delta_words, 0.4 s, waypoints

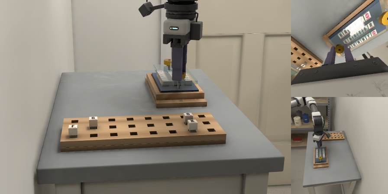R 73 243 951, -1 100 1, 30 -1 95, 26. Base. Camera 1168, 0 30 95, 100 0 0

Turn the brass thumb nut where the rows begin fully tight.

R right 1 cw 9 close 26 B499500500
